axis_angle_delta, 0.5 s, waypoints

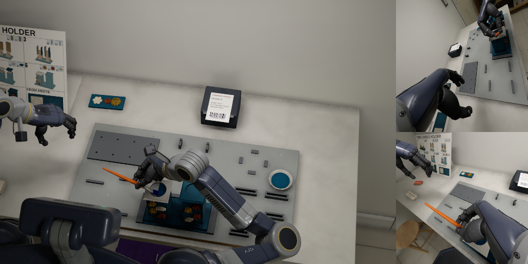R 399 -15 184, -38 57 -73, 92 27 -27, 3, tips 16 37 124, 24 55 126, 6 54 124, -10 42 57, -20 38 53. L 483 241 222, 1 0 -100, -58 82 0, 60, tips 14 -9 124, 24 -84 125, 6 -84 125, -10 -40 66, -21 -39 60. Base. Camera -415 -357 1621, 57 12 -81, 18 -98 -2

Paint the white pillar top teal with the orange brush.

right position: 1.6 0.7 0.0; rotation: 0.49 0.74 0.46 0.1; gripper: 0.0; thumb: 0.5 4.1 -2.4; index: -0.6 -2.2 -1.0; middle: -0.1 -1.8 -1.0; ring: 0.0 0.0 -0.1; little: 0.1 0.0 0.1
left position: 0.0 0.0 0.0; gripper: 6.0; thumb: 0.0 0.0 0.0; index: 0.1 0.1 0.0; ring: 0.0 -0.1 -0.1; little: 0.0 0.0 0.0
base: 0.0 0.0 0.0
